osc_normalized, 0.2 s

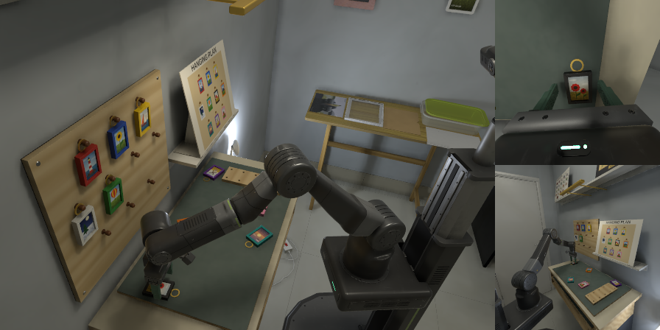R 715 90 51, 0 0 -100, 28 96 0, 77. Base. Camera 574 741 953, -10 -80 -59, -100 8 6

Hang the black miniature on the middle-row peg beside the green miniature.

[-0.002, 0.006, -0.019, 0.007, 0.012, -0.002, -0.39, 0.000, 0.000, 0.000]
